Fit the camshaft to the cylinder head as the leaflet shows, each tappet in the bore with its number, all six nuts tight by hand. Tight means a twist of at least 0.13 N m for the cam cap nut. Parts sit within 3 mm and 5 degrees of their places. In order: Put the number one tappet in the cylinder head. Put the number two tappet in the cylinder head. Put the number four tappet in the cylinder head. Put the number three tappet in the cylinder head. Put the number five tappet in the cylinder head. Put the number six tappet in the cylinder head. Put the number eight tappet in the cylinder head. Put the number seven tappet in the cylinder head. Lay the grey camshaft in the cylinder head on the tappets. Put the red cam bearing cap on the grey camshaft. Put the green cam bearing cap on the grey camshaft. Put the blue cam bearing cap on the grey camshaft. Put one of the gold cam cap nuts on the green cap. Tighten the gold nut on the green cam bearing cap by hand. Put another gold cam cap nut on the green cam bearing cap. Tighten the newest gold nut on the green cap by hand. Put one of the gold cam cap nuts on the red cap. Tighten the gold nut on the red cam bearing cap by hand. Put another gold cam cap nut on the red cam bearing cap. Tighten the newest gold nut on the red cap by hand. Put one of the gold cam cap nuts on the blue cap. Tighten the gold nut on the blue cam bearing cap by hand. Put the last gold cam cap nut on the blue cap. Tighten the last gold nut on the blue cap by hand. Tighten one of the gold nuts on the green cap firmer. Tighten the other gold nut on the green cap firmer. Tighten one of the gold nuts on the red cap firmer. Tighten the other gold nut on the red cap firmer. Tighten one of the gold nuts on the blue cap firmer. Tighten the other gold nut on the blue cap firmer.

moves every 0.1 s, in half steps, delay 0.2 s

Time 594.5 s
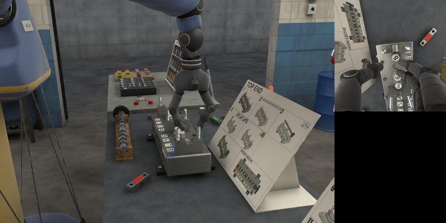C518 R518584480500600500400500500035t500471676i515528678m485527678e441463410

R535514599
R523512605500496498500e558508574
R517512608e556506578
R513514610500496500500e552510578
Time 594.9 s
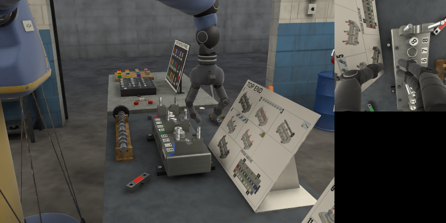C518 R531585497499600500400499498035t500471676i515528678m485527678e455462426

R511516608e548516577
R511514608502496498500e546518579
R509514608502496498500e542514579
R507514608500496498500e540516581
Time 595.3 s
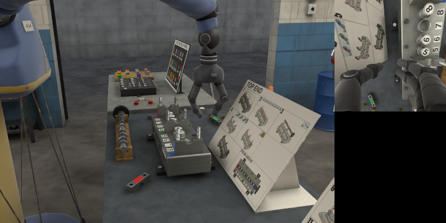C518 R534589519499600499400499495035t500471676i515528678m485527678e466463443

R505514608
R505514610500498500500
R505514610502496500500
R505516608
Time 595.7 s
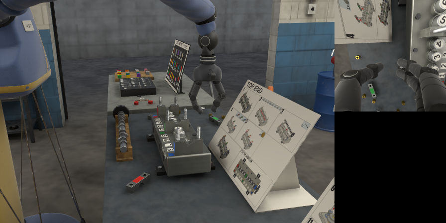C518 R536592542500600499400500493035t500471676i515528678m485527678e475465461

R507514608500496498500e527518597
R505514610500496498500e523516599
R505514610500496498500e519520597
R505514608e517528602
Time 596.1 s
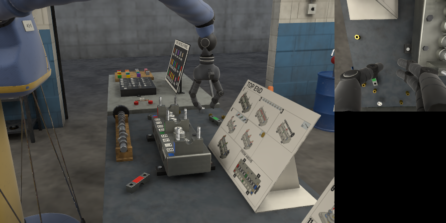C518 R538596565499600500400499490035t500471676i515528678m485527678e481469481

R507514608500496500500e513530604
R505516610e509530608
R505516608502496498500e503526604
R505514608
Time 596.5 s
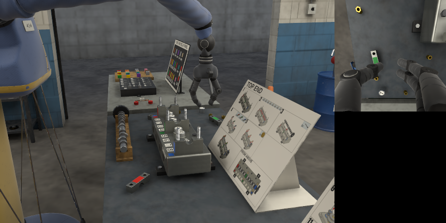C518 R540600588499600499401499488035t500471676i515528678m485527678e485473502

R505516606500496498500
R507514608500496498500
R505518596
R504518580500498498500
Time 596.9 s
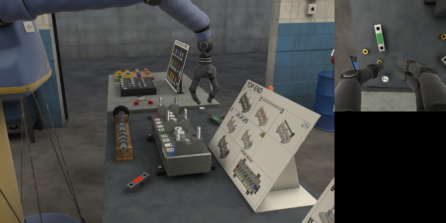C518 R541603611499600500401499485035t500471676i515528678m485527678e484478525

R502518556
R499518534
R498512514
hold
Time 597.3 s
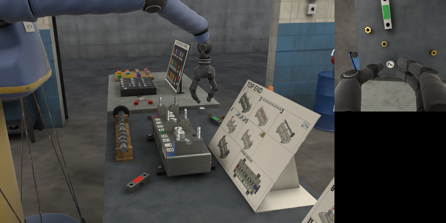C518 R542608628499600499401499483035t500471676i515528678m485527678e481484544

R498498500
hold
hold
R498508502
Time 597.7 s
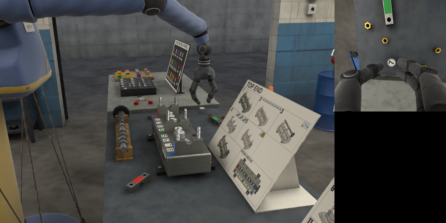C518 R543610630500600500401500483035t500471676i515528678m485527678e481486546

R496522504
R496534504
R498536504
R498532502
